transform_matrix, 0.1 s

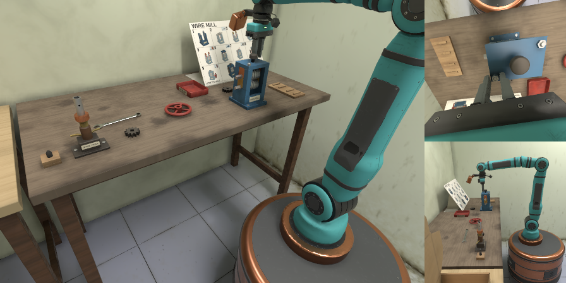R 541 148 991, 0 0 -100, -50 87 0, 21. Base. Camera -460 533 1257, 81 -18 -55, -18 -98 4
matrix: -0.865 -0.501 -0.004 0.541 -0.501 0.865 -0.003 0.148 0.005 -0.001 -1.000 0.991; gripper: 0.021
base: 0.000 0.000 0.000

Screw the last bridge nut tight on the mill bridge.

matrix: -0.390 -0.921 -0.003 0.541 -0.921 0.390 0.003 0.147 -0.002 0.004 -1.000 0.992
